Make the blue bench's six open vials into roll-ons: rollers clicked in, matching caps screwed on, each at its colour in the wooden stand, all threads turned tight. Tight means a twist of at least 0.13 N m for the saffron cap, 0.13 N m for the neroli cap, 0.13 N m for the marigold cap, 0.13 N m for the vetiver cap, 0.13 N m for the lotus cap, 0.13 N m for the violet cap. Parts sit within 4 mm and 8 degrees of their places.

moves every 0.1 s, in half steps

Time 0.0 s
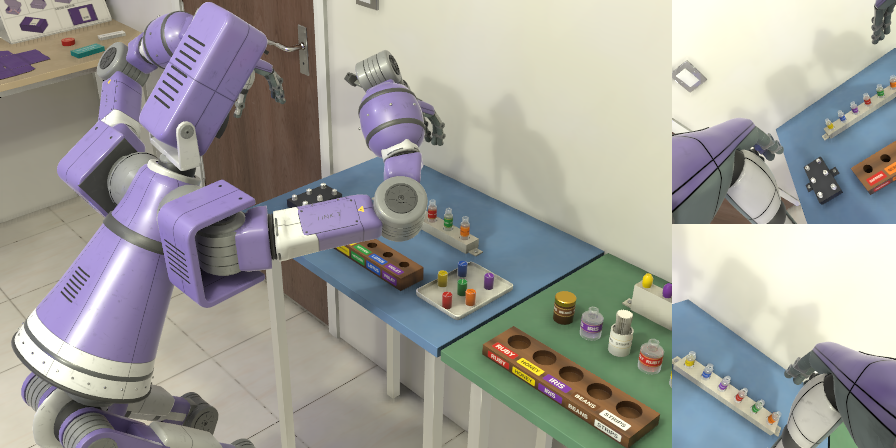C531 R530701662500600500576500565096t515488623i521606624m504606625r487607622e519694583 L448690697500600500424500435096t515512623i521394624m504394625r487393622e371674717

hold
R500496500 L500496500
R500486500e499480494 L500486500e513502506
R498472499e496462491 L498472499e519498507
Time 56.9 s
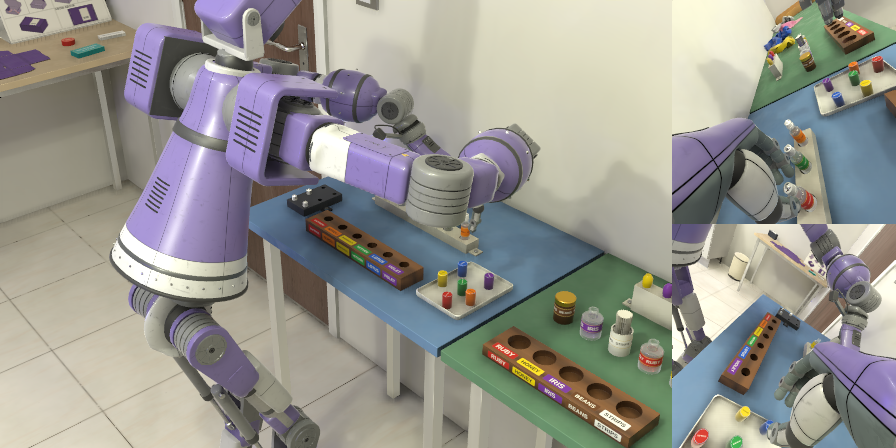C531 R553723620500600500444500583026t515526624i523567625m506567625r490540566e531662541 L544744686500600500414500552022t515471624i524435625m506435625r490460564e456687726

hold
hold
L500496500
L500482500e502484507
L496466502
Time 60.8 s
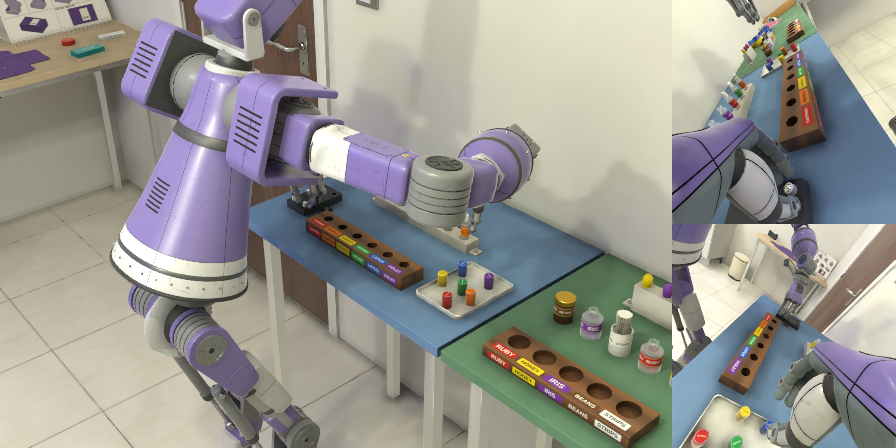C531 R553723620500600500444500583026t515526624i523567625m506567625r490540566e531663541 L470757709500600500414500552020t516470624i524436625m506436625r490460566e386677740

Li500505500
Lt499496500i500505500m500504500
Lt499496500i500505500m500504500
Li500505500m500504500
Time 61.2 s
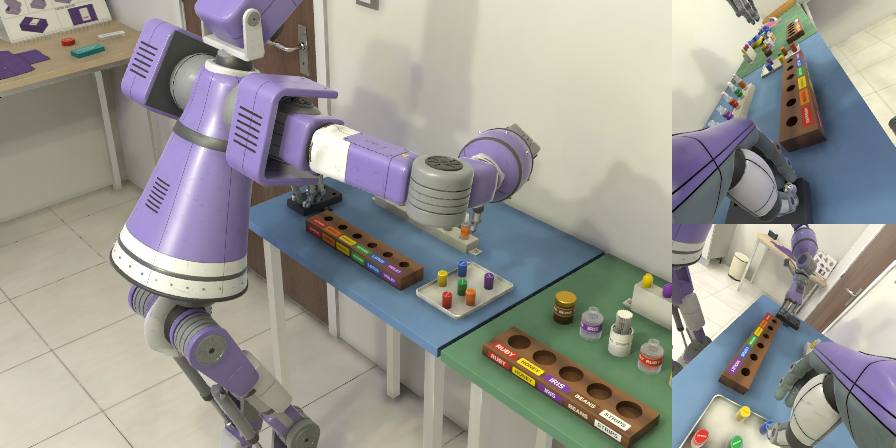C531 R553723620500600500444500583026t515526624i523567625m506567625r490540566e531663541 L470757709500600500414500552009t515466624i524442626m506441625r490460566e386677740

Lt500496500i500505500m500504500
Lt500501500i500501499m500504500
Li500500499m500504500
Lm500505500
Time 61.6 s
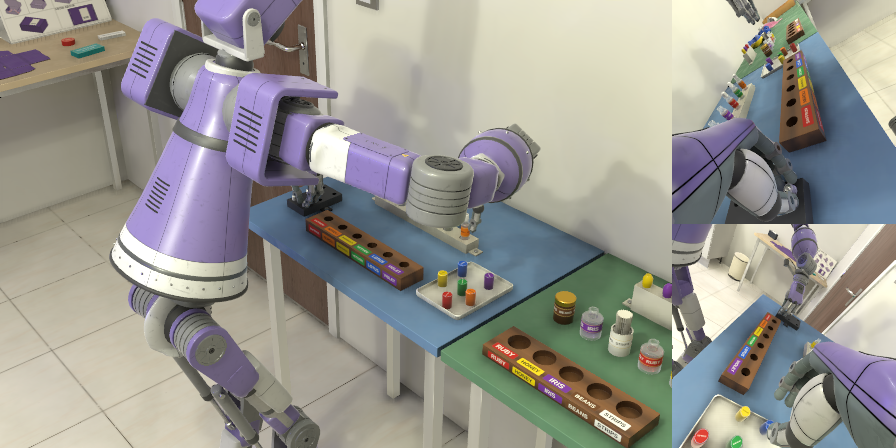C531 R553723620500600500444500583026t515526624i523567625m506567625r490540566e531662541 L470757709500600500414500552008t514467625i524444625m506445625r490460566e386677740

Lt501495499i500503500m500500499
Lt501491498i499504499m500500499r500500498
L500498500t501493498m500499499r500500497
L500488500i499503499m500501500
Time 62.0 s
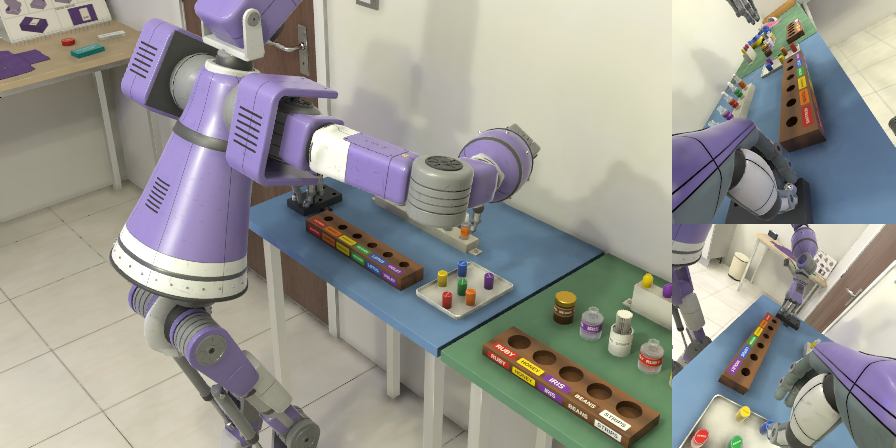C531 R553723620500600500444500583026t515526624i523567625m506567625r490540566e531663541 L470757709500600500414500552006t515465624i524444625m506444625r490460564e386677740

L500476500i499504499m500502499r500500497
L500454500t501494499r500500497
L506436499
L522426495r500499498
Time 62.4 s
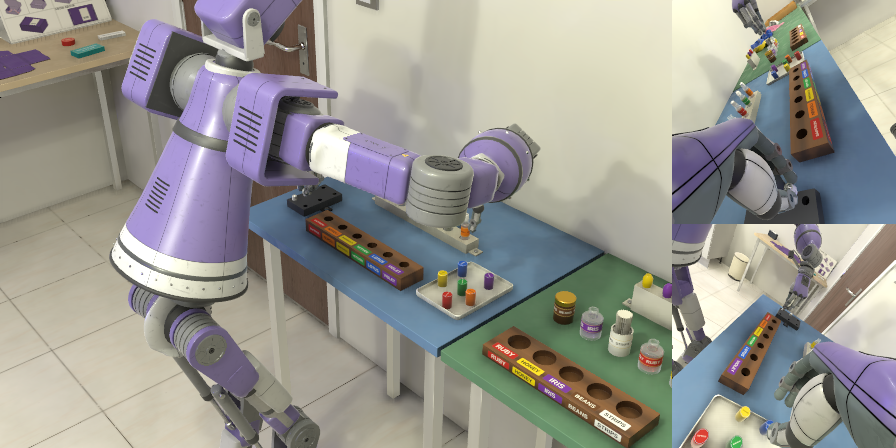C531 R553723620500600500444500583026t515526624i523567625m506567625r490540566e531662541 L470747708500600500414500552005t515465624i524444626m506444625r490460560e383674739

L543428491
L570448487
L588474484
L598494482
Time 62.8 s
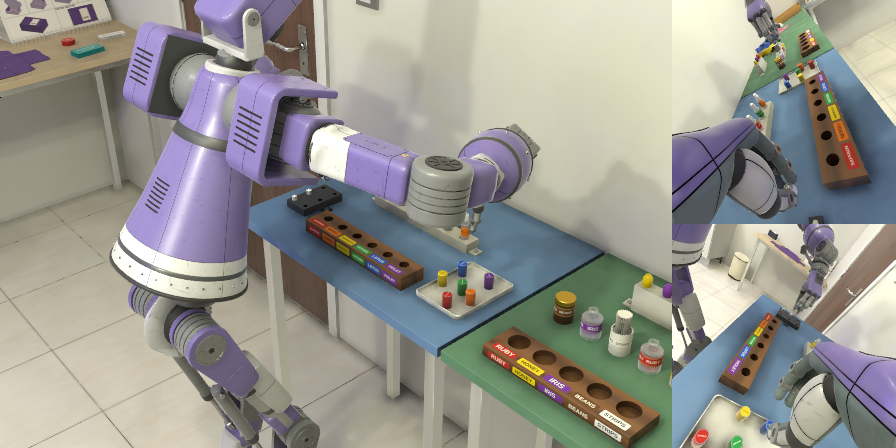C531 R553723620500600500444500583026t515526624i523567625m506567625r490540566e531663541 L485738706500600500414500552005t515464624i524444626m507444625r490459560e394675743

L599498480500500500500e603522510
L599500480i499505498r500499499e603518504
L600500481t501493498r500499498e603516497
L599502480m500503499e599516490
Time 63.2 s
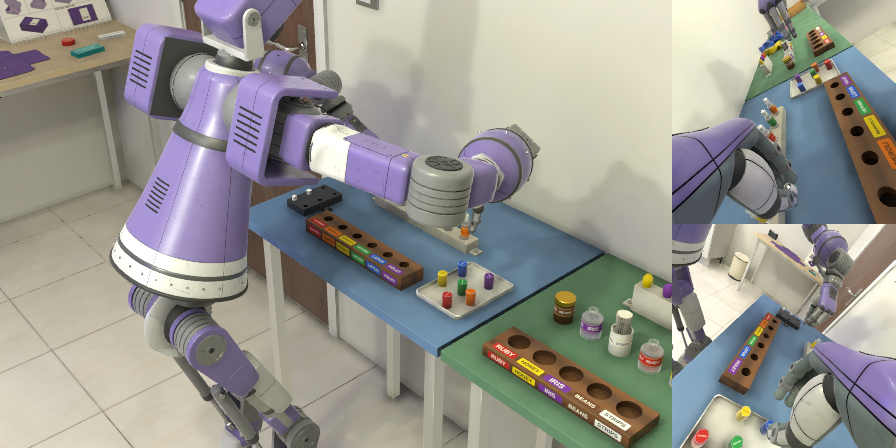C531 R553723620500600500444500583026t515526624i523567625m506567625r490540566e531663541 L506738702499600500415499552005t514464624i524444625m507444625r490458558e416679743

L598498482t501492497i499505498r500499498
L599500480
L596500480
L589502483
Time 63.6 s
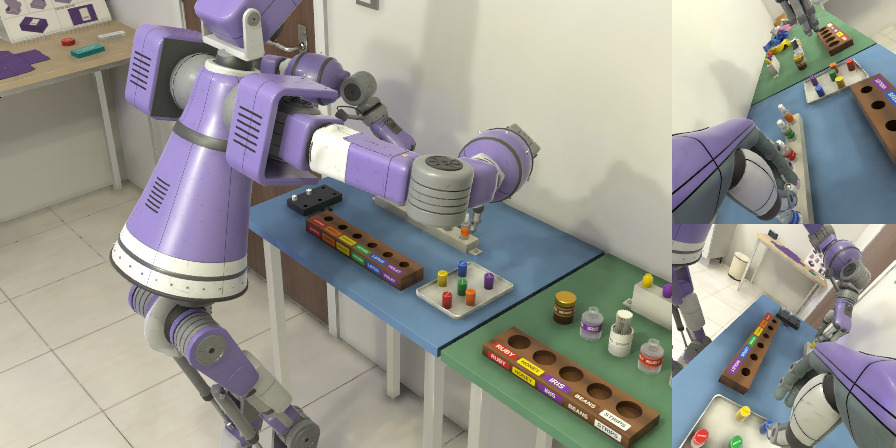C531 R553723620500600500444500583026t515526624i523567625m506567625r490540566e531662541 L526738697499600500414500552005t514464624i524444625m507445625r490457557e435682739

L580506485
L554512490
L533516494
L513514497t501494499m499502499r500500499
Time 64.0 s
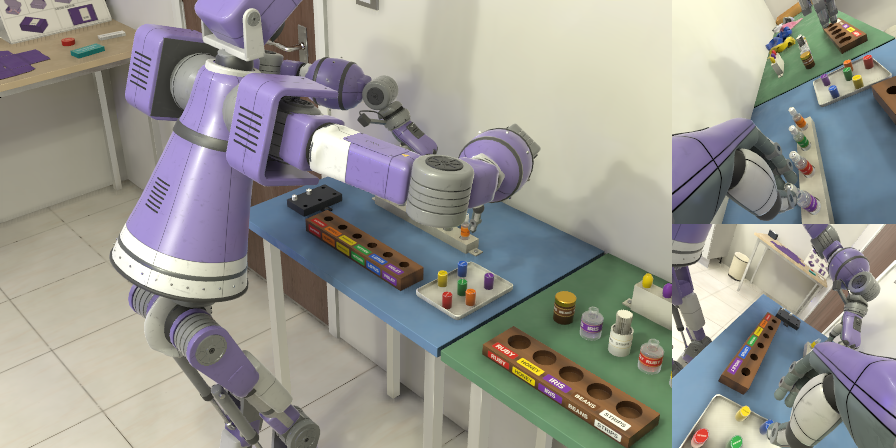C531 R553723620500600500444500583026t515526624i523567625m506567625r490540566e531662541 L536740696500600500414500552005t514464624i524444625m507445625r490457557e447684734

L503506500t501495499i499504499r500501500
Lr500501501
hold
Lt501493498i499505498
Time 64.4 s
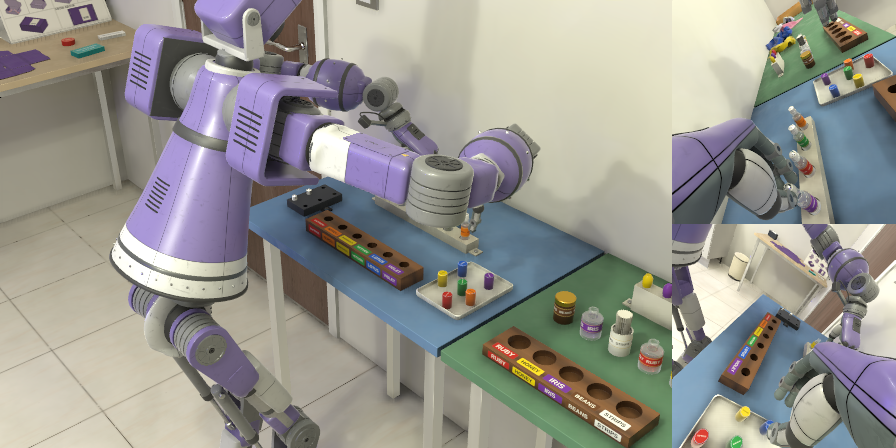C531 R553723620500600500444500583026t515526624i523567625m506567625r490540566e531662541 L536741696500600500414500552005t514465624i524444626m506445625r490458557e447684733

L499502502t501491497i499506498m500503499
L499506502r500499499
L499508502t502490497i498506498
L500510500
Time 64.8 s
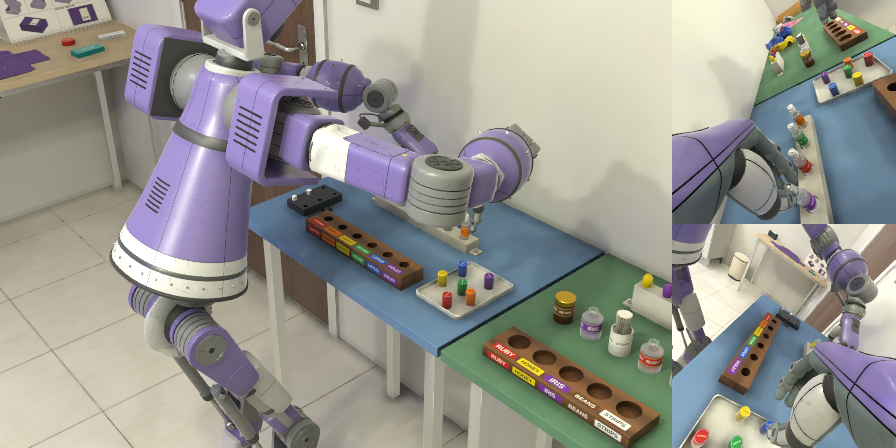C531 R553723620500600500444500583026t515526624i523567625m506567625r490540566e531662541 L536742696500600500414500552004t514464624i524445626m506445625r490457557e447685733

L500512500
L500514500i499507498r500500499
L500512500
L497512500
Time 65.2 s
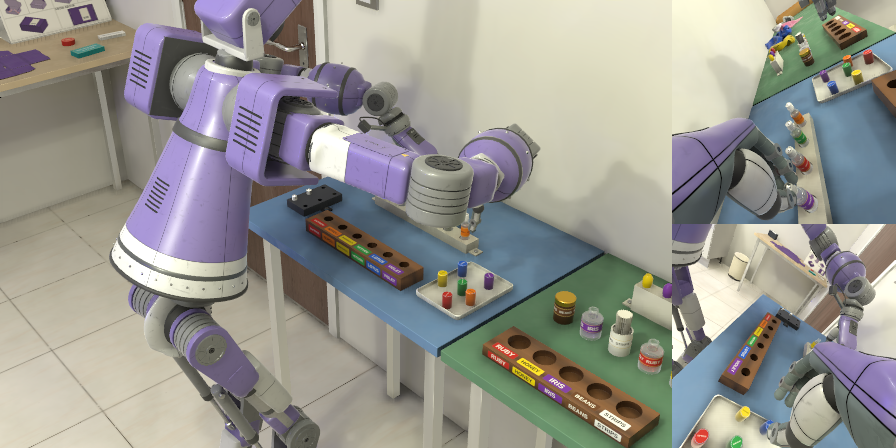C531 R553723620500600500444500583026t515526624i523567625m506567625r490540566e531662541 L536743696500600500414500552004t514464624i524445626m506445625r490457556e447686733

L496516502t502489497i498507497m500504498
L497520503t502488496i498508497
R502500501 L497524503t503487496m500504498e500504500
L496526505
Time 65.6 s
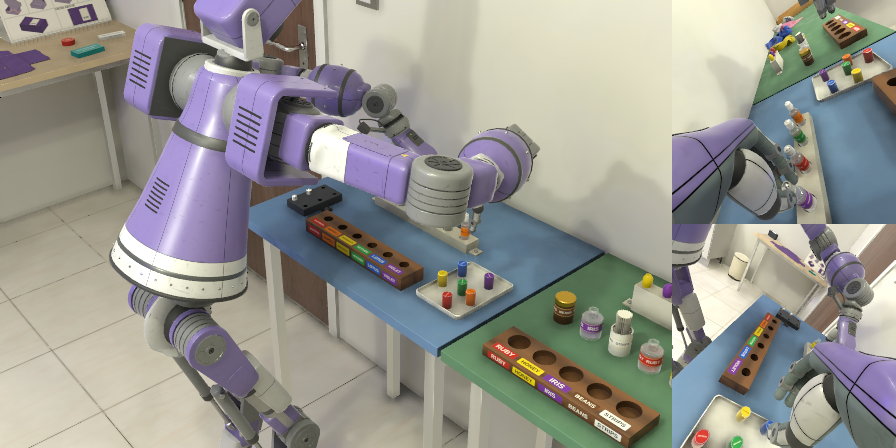C531 R553723620500600500444500583026t515526624i523567625m506567625r490540566e531662541 L536745696501600500414501552003t514464624i525446625m506447623r490457556e447686733

L493526505i497508497m500502500
Lt503486495i497506497m500503499
hold
L495524503
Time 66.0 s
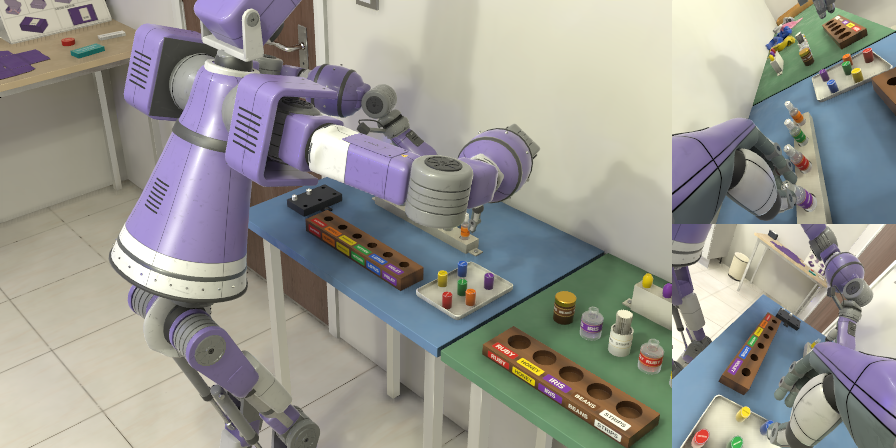C531 R553723620500600500444500583026t515526624i523567625m506567625r490540566e531663541 L536745696501600500414501552003t514464624i524445625m506447622r490457556e447686733

hold
L496518502
L499506502
L500500500
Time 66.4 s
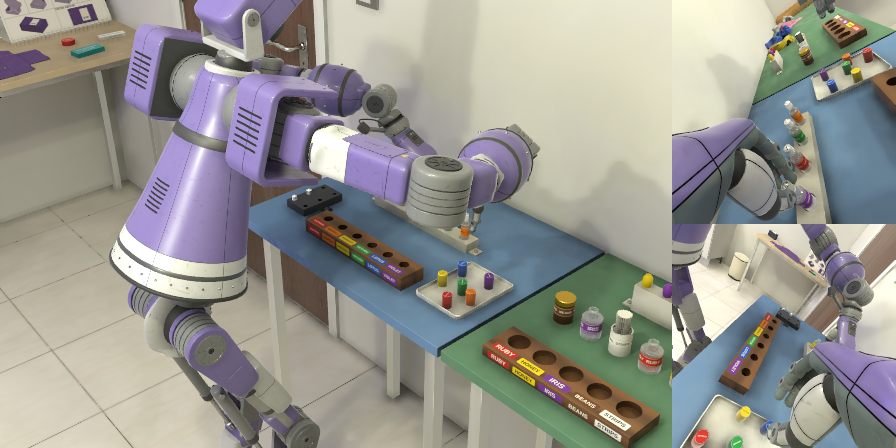C531 R553723620500600500444500583026t515526624i523567625m506567625r490540566e531663541 L536744696500600500414500552003t514463624i524444625m506446623r490457556e447686733

L500500500
hold
hold
Lt502491498i499506498m500503499
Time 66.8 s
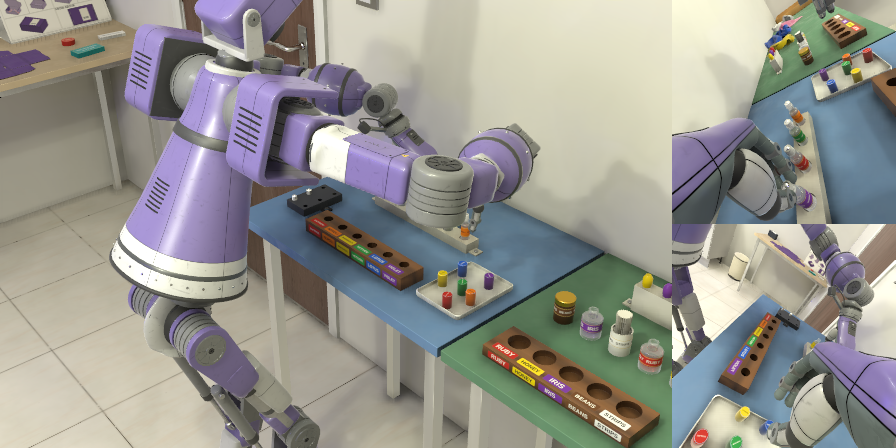C531 R553723620500600500444500583026t515526624i523567625m506567625r490540566e531663541 L536744696500600500414500552003t514463624i524444625m506446624r490457556e447686733

Lt501495499i499504499m500502500
Lt500499500i500501500m500501500
Lt500501500i500499500m500499500
L500502500i500498500m500498500
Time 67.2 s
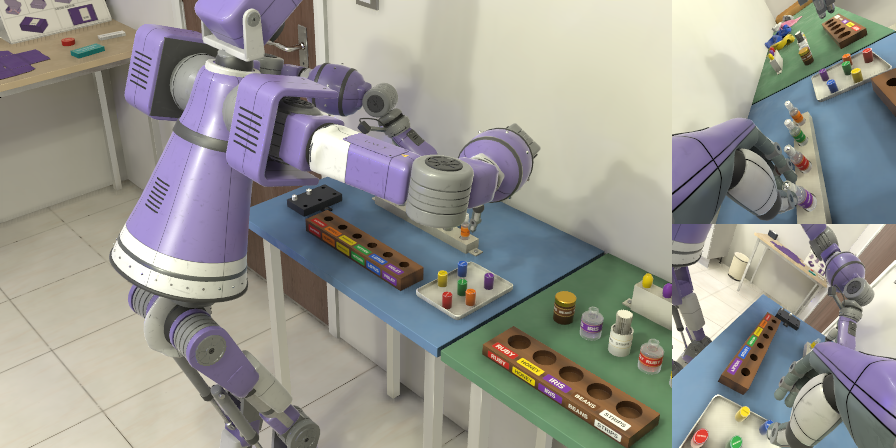C531 R553723620500600500444500583026t515526624i523567625m506567625r490540566e531663541 L536744696500600500414500552006t514465624i524443626m506446624r490457556e447686733

Lt500502500m500497500
Lt500502499i499498499
Lm500498500
Li500499500
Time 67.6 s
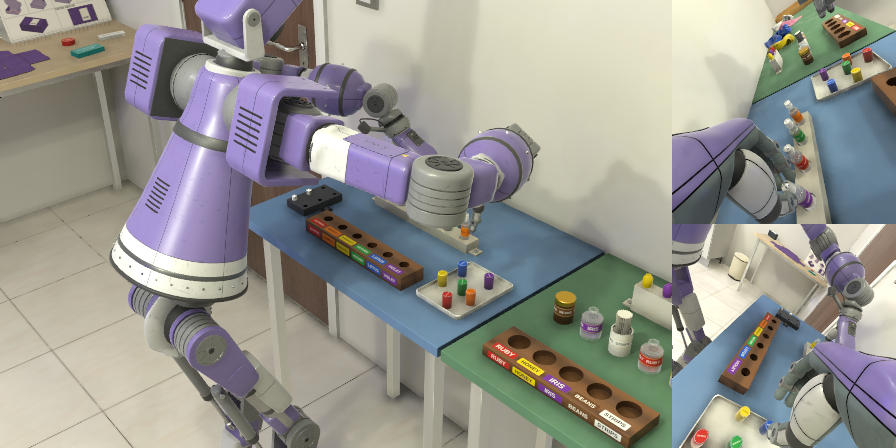C531 R554723620500600500444500583026t515526624i523567625m506567625r490540566e531663541 L536745696500600500414500552010t514467623i523440625m506443624r490457556e447686733

Li500498500m500497500r500502504
Lt500500501m500497501r500501505
L500496500i500499500m500497501r500501505
L500488500t501500501r500501506
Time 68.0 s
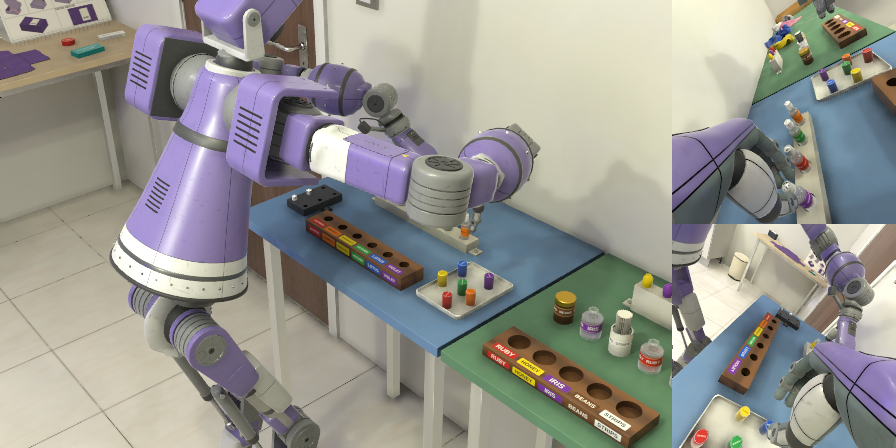C531 R554723620500600500444500583026t515526624i523567625m506567625r490540566e531663541 L536744696500600500414500552013t514467624i523439625m506440625r490458561e447686733

L500484500r500501505
L500486500r500501504
L500492500
hold
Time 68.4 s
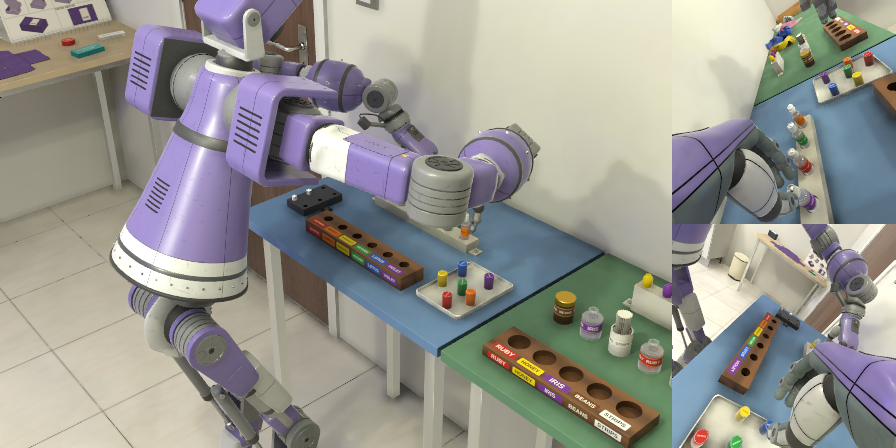C531 R554723620500600500444500583026t515526624i523567625m506567625r490540566e531663541 L536742696500600500414500552013t515467624i524439625m506439625r490460566e447684733

Lr500500501
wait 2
Lt500495500i500504500m500504500
L501500498
Lt500495500i500504500
Lt500495500i500505500m500504500
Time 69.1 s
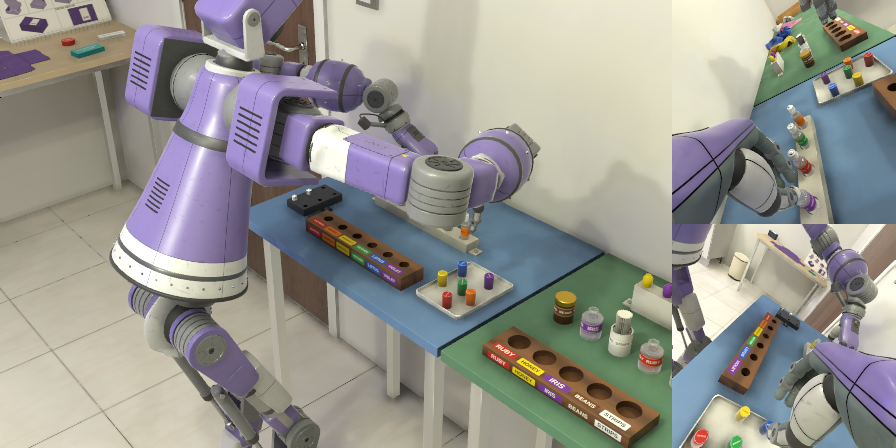C531 R554723620500600500444500583026t515526624i523567625m506567625r490540566e531663541 L536741696500600500414500552004t515462624i524443625m506443625r490460566e447684733

Lt500496500m500504500
Lt500495500i500505500m500504500
L500502500i500504500m500504500
L499508502t500496498i500501499m500501499r500500499
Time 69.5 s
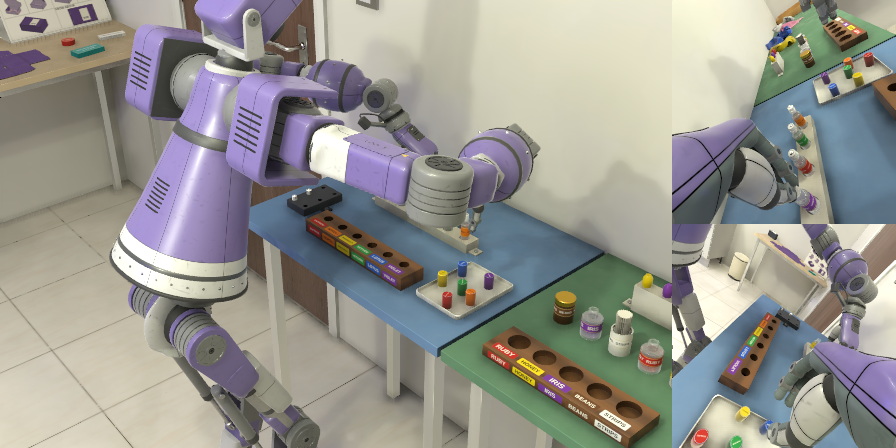C531 R553723620500600500444500583026t515526624i523567625m506567625r490540566e531663541 L536741696500600500414500552000t515459625i524448626m506447626r490460566e447684733

L497512500t500495498i499501499r500500497
L496516502t500494498m500501499
L496518502t500494498i499502499m500501499r500500497
L497522503r500500497
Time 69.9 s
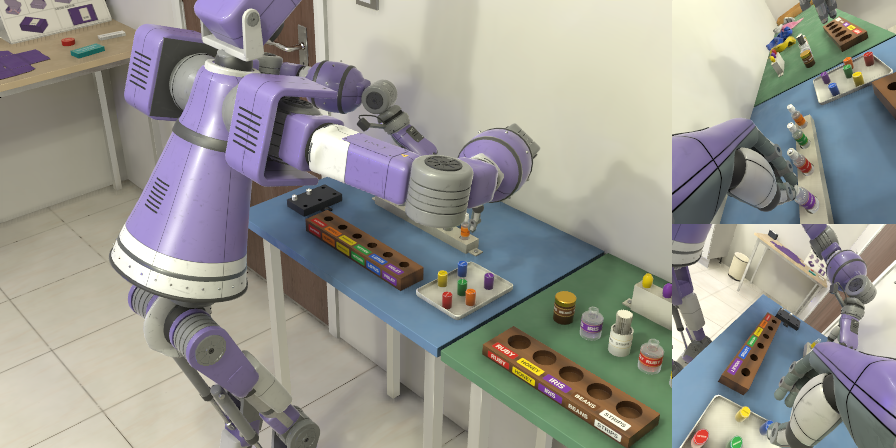C531 R553723620500600500444500583026t515526624i523567625m506567625r490540566e531663541 L536742696501600500414501552000t515458624i524446625m506447624r490460563e447685733

L496526502
L495530503r500500497
L495536503r500499498
L495538503r500499498
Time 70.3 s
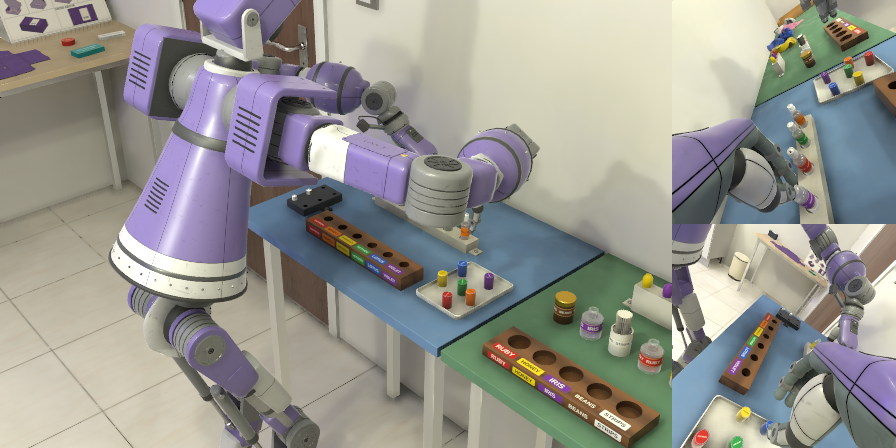C531 R553723620500600500444500583026t515526624i523567625m506567625r490540566e531663541 L536743696502600500414502552000t515458624i524446625m506447624r490459560e446685733

L492542504
L502502501500500503500
hold
hold
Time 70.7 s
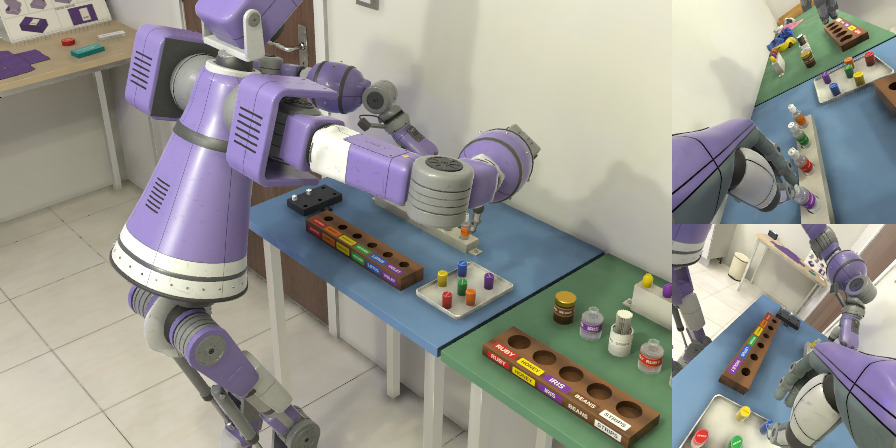C531 R554723620500600500444500583026t515526624i523567625m506567625r490540566e531663541 L537742696501600499414501552000t515457624i524446625m506447624r490459559e447686733

R500498500 Lr500499499
hold
L498506499
hold
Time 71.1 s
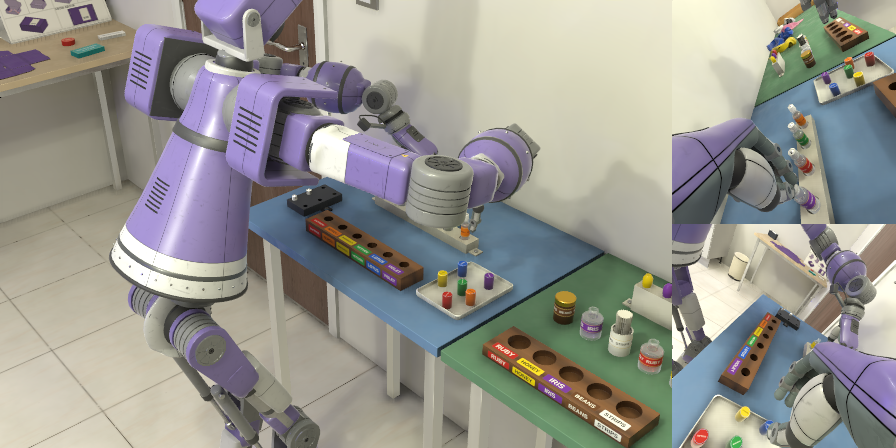C531 R553723620500600500444500583026t515526624i523567625m506567625r490540566e531663541 L536742696501600500414501552000t515457623i524446625m506447624r490458558e447685733

L497504497500500503500t500498500i500502500
L496502499t501500500i500499500m500500501
L498500499t500501500m500499500
L500498500t500502500i500498500m500498500
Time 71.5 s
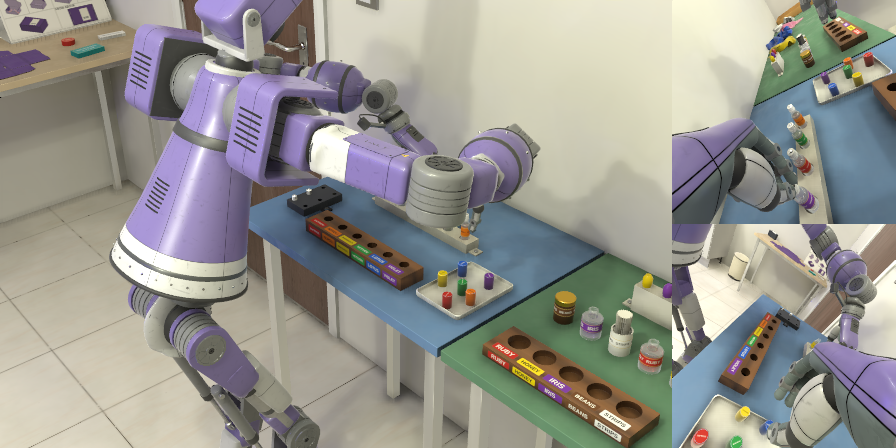C531 R553723620500600500444500583026t515526624i523567625m506567625r490540566e531663541 L536742696500600500414500552000t515457624i524445625m506446624r490458558e447685733

L497488500t500503500i500497500m500497500
L493474502t500503500i500497500m500496500
L476472511t500510500i500492500m500491500r500501503
L450482523t500511500i500492500r500501505
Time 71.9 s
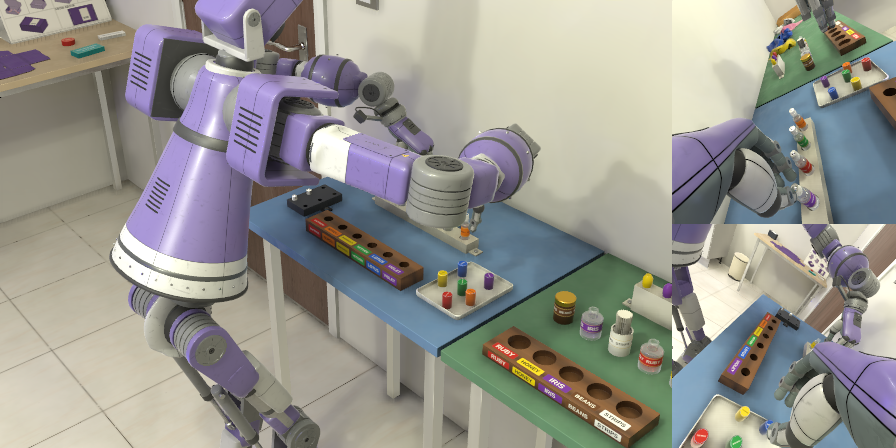C531 R554723620500600500444500583026t515526624i523567625m506567625r490540566e531663541 L533737697500600500414500552009t515464624i524439625m506439624r490458559e445683735

L425496534m500494501r500501505
L410504540t500506501m500497501r500501505e411490533
L405508541e405488528
L403510542e401488523
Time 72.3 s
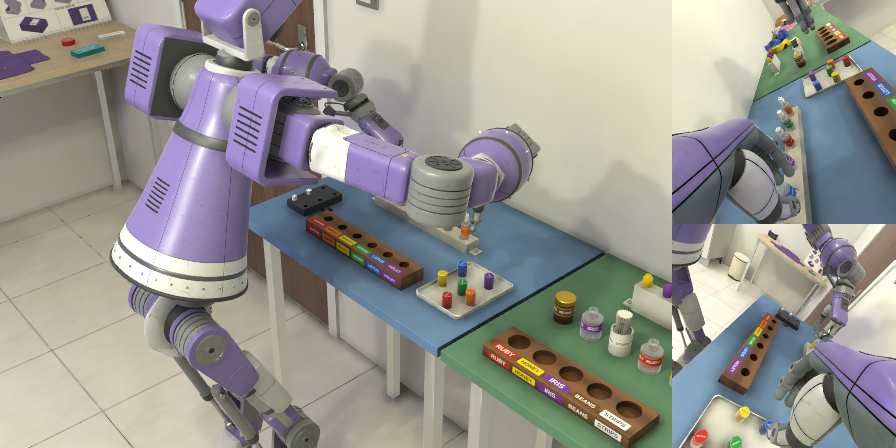C531 R554723620500600500444500583026t515526624i523567625m506567625r490540566e531662541 L514738705500600500414500551022t515472625i524435625m506435625r490460565e427681741

L403510542r500500501
L403510542
L405508541
L402508541
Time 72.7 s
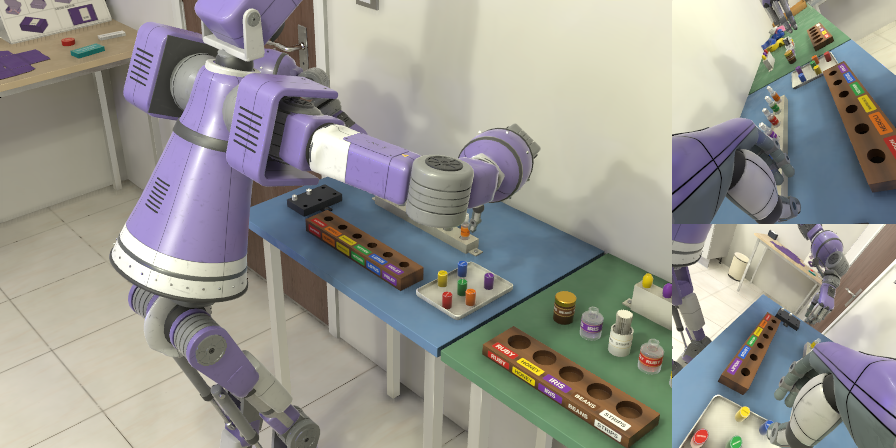C531 R553723620500600500444500583026t515526624i523567625m506567625r490540566e531663541 L495740714501600500414501552022t515472625i524435625m506435625r490459566e406679744

L403508542
L402510544
L414520538
L431536531
